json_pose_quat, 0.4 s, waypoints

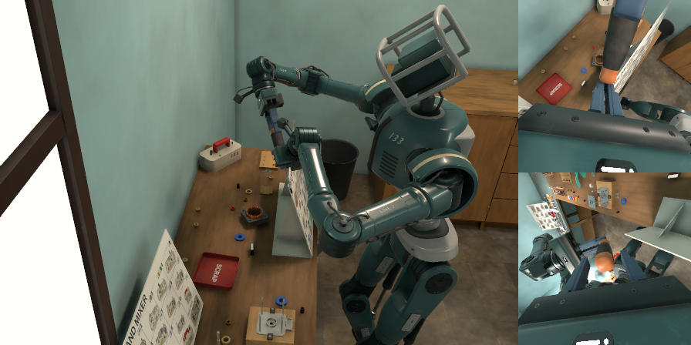R 417 -137 444, -19 71 -68, 3 -69 -73, 56. L 398 -61 376, 14 -61 -78, -97 -24 2, 5. Base. Camera 625 1278 1275, -9 -82 -56, -99 10 2
{"right": {"position": [0.417, -0.137, 0.444], "rotation": [0.393, -0.914, -0.050, 0.083], "gripper": 0.056}, "left": {"position": [0.398, -0.061, 0.376], "rotation": [0.208, 0.746, -0.579, 0.255], "gripper": 0.005}, "base": [0.000, 0.000, 0.000]}

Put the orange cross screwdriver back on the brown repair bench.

{"right": {"position": [0.427, -0.155, 0.451], "rotation": [0.313, -0.946, -0.046, 0.067]}, "left": {"position": [0.409, -0.049, 0.368], "rotation": [0.193, 0.775, -0.545, 0.255], "gripper": 0.000}}
